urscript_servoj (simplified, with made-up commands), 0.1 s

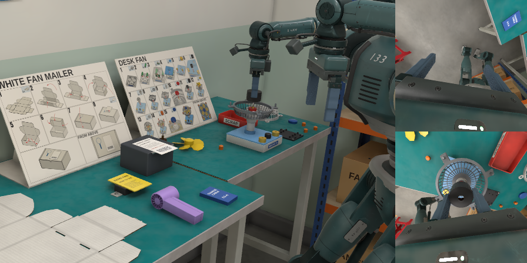R joints 58 103 -59 121 -84 86 -146, 297 -451 182, -1 0 -100, -23 -97 0, 49. L joints -18 125 43 122 -51 89 -130, 329 256 345, 0 0 -100, 0 -100 0, 110. Torso joints 397. Base. Camera 768 1394 679, -14 -93 -33, -99 13 8
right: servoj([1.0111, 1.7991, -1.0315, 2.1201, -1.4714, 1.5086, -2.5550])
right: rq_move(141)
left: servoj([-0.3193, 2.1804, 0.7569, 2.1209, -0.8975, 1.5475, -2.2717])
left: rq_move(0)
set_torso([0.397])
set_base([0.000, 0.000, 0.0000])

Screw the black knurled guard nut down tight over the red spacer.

right: servoj([0.9957, 1.8040, -1.0544, 2.1236, -1.4868, 1.4737, -2.5562])
right: rq_move(164)
